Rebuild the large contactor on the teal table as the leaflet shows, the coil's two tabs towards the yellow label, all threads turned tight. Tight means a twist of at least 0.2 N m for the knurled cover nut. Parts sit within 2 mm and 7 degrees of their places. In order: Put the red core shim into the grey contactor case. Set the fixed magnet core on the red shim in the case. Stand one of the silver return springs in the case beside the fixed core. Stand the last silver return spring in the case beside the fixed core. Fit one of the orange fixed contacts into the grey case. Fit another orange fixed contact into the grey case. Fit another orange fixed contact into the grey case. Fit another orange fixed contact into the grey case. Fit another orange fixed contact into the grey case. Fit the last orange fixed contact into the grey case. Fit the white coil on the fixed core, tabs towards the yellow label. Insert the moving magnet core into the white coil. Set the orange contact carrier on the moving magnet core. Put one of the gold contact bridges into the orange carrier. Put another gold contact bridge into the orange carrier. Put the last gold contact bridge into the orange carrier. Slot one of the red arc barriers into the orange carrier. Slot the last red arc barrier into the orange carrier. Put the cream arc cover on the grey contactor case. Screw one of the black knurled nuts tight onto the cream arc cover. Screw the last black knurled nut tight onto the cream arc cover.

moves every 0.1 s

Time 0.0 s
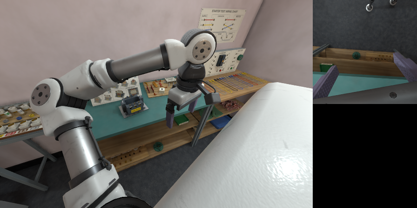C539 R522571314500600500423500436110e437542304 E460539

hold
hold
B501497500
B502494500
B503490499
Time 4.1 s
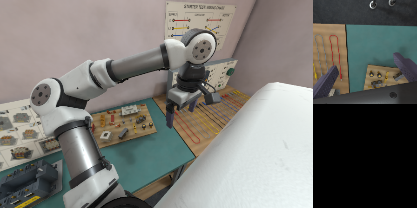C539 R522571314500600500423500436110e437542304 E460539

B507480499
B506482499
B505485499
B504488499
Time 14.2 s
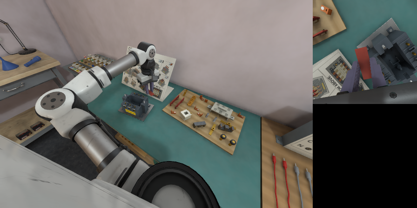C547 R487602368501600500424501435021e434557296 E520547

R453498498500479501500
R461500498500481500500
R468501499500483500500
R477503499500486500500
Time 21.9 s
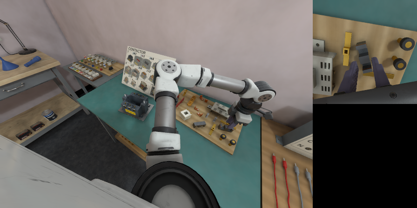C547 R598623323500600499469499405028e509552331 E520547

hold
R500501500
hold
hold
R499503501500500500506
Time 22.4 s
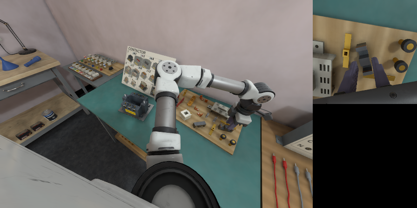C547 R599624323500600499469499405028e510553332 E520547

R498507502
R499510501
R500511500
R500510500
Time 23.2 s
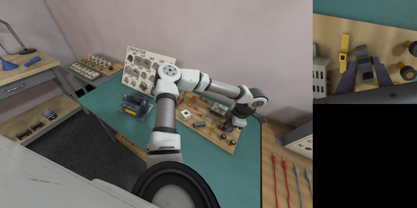C547 R598631324500600499469499405034e510556332 E520547

hold
hold
R500500500500500500479
hold
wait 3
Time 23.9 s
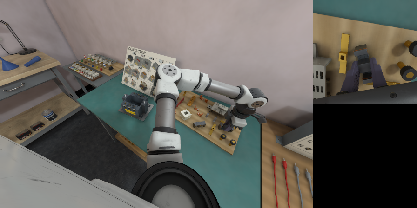C547 R598631324500600499469499405022e510556332 E520547

hold
R500495500
R500486500
R500476500
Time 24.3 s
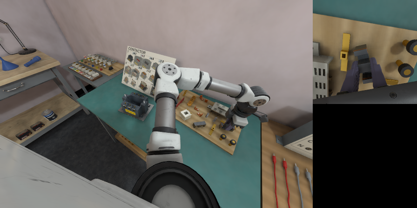C547 R598627323500600499469499405022e509555332 E520547

R500469500
R495469502
R486474505
R474479509500501500500
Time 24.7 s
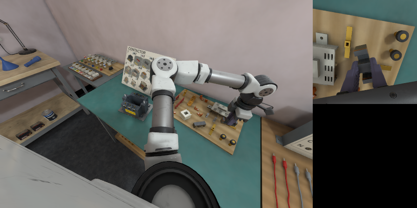C547 R594616325500600499469499405022e506550331 E520547

R462482512e460500498
R453485514500501500500e452510498
R450488516500501500500e449509494
R448490517500502500500
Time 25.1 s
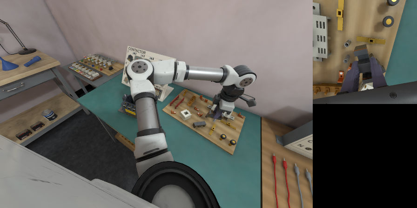C547 R575610331501600500467500406022e486551329 E520547

R448491516
R447492516
R447493517500501501500
R448494517
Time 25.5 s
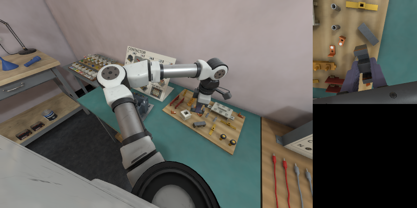C547 R552607339501600500465500406022e465552322 E520547

R448495516500502500500
R447495517
R447495517500501500500
R447496517500501501500e469498472
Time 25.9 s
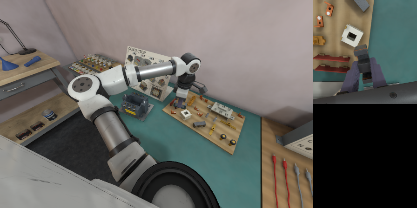C547 R529605346501600500463500407022e448554311 E520547

R448496517e472498472
R447496517500501500500e474503473
R447497517500501500500
R447497517500501501500
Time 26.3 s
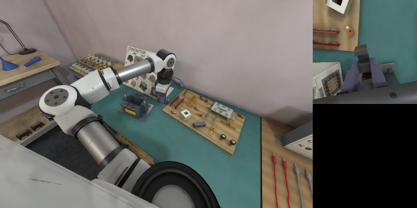C547 R507604353501600500462500408022e437556299 E520547

R448497517500502501500
R447498517
R447499517500501500500
R449500516500501500500
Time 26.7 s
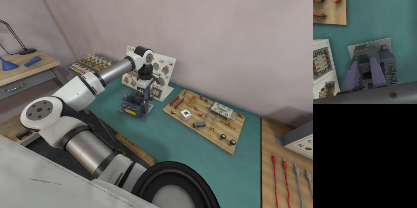C547 R485603361501600500460500408022e430558291 E520547

R453501515
R459502513500501501500
R466504510
R476508507501501500500
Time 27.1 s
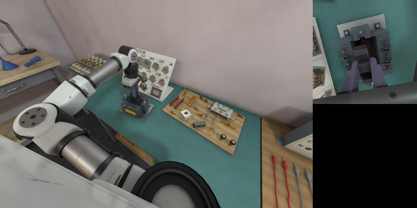C547 R468605366501600499459500409022e427561287 E520547

R487514504501501500500
R494523502
R498531501
R501533500
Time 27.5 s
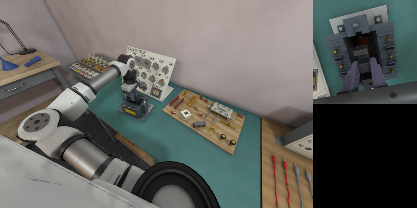C547 R465616367501600500458500409022e426566286 E520547

R501529499
R501522499
R500515499
R500508500
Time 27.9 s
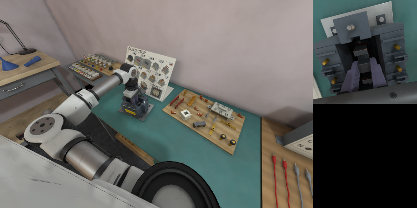C547 R466625367501600500458500409022e425571286 E520547

R500503500
hold
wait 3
R500499500500501500500
R500501499
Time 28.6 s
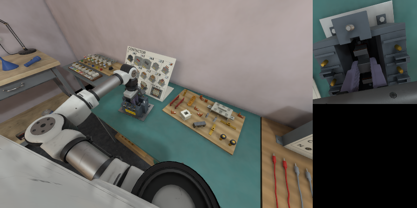C547 R466626367501600500458500409022e425571286 E520547

R500502499
R500502499
R500501500
R500501500
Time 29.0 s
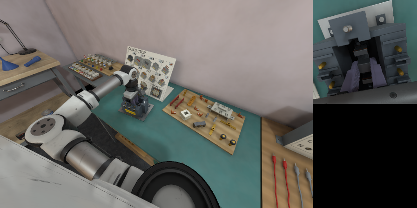C547 R466627366501600500457500410022e425572286 E520547

R500502500
R500503500
R500504500
R500503500
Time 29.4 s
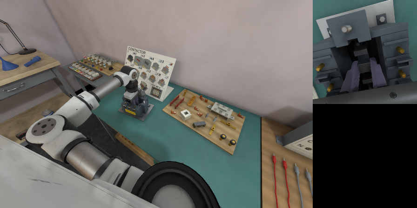C547 R466628366501600500457500410022e425572286 E520547

R500502500
hold
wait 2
R500500499500500500510
R500500499500500500504
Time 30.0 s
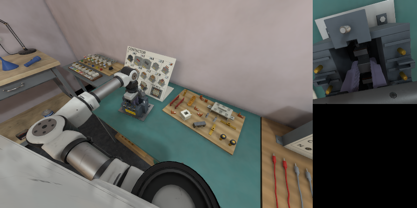C547 R466629366501600500457500410022e425573286 E520547

R500500500
hold
hold
hold
R500496500
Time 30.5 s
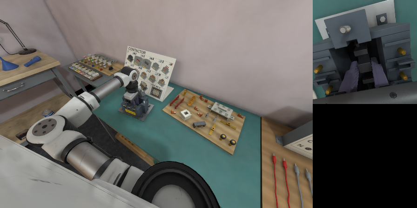C547 R466629366501600500457500410026e425573286 E520547

R500487500
R500477500
R500467500
R500464500
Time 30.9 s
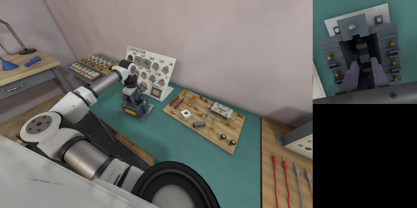C547 R466618366501600500457501410026e425568286 E520547

R500467500
R505475499
R514483498499499500500
R526489496
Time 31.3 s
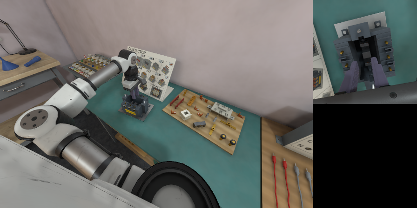C547 R470608366501600500458500409026e427562287 E520547

R538493494500498500500
R547497491500498500500
R553499490500498500500
R555500491500498500500
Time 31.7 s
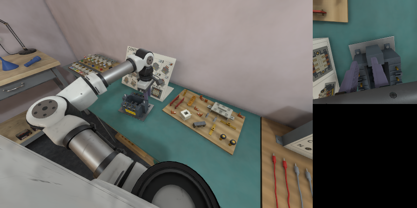C547 R487607362500600500460500408026e431560293 E520547

R555501490500498500500
R555502490500498500500
R555502490500498499500
R555503490
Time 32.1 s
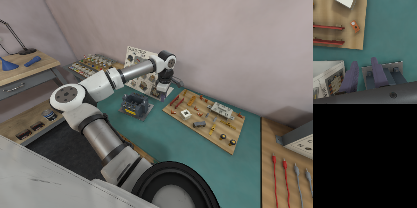C547 R513608358500600500463500407026e439557303 E520547

R555504490500499500500
R555504490500498500500
R555505490500498499500
R555505490500498499500
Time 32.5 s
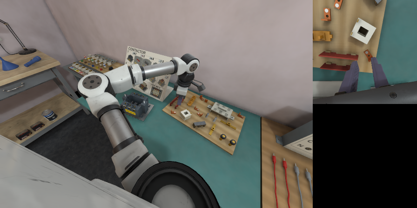C547 R537610353500600500465500406026e453555315 E520547

R555506490500498500500
R555507491500498500500
R554508491
R552510491500498499500
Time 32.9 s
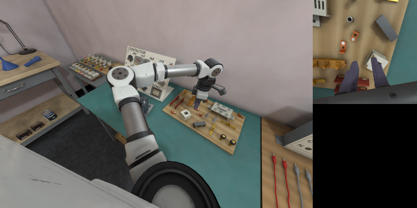C547 R560613349500600499468499405026e471555325 E520547

R549511491
R543513492500498500500
R535515494
R524516496
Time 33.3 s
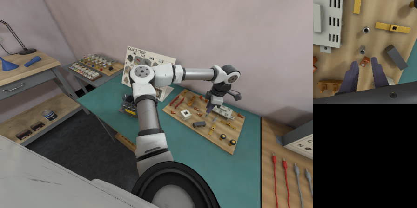C547 R577619346500600499470499405026e487557331 E520547

R514515497500499499500
R506511499
R502505500
hold
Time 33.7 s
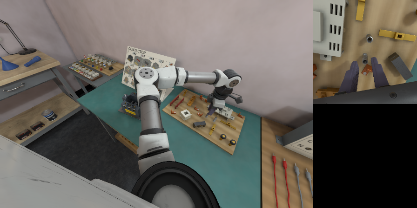C547 R580622345500600499471499404026e490559332 E520547

hold
hold
R500505500501500500500
R501510500
R501514499
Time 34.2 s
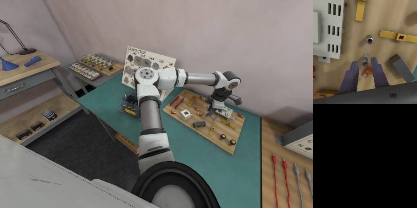C547 R580625345500600500471500404026e491560332 E520547

R500514500
R500511500
R500508500
hold
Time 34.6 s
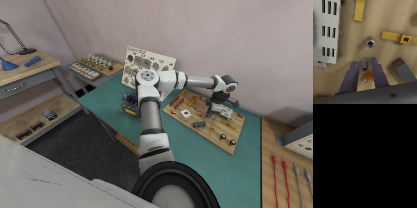C547 R580630345500600500471500404026e491562333 E520547

hold
hold
R500500500500501500481
hold
hold
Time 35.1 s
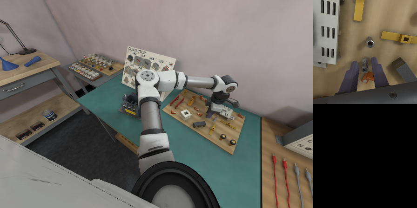C547 R580630345500600500470500404026e491562333 E520547

hold
hold
hold
hold
hold
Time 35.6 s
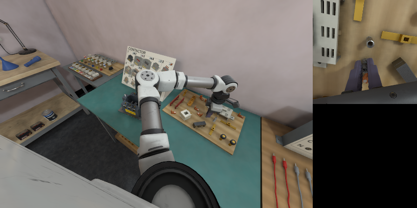C547 R580630345500600500470500404012e491562333 E520547

R500495500
R500486500
R500477500
R500471500
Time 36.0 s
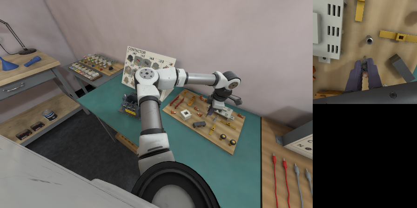C547 R580623345500600500470500404012e491560332 E520547

R495471502
R486474503
R473478506500501500500
R461482508
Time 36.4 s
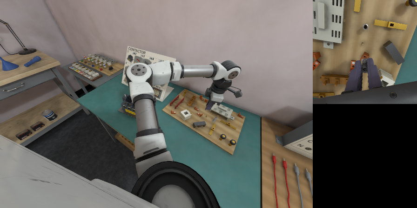C547 R572612347501600500469500405012e485554330 E520547

R452486510500502500500
R449488510
R448490510499502500500
R447492511
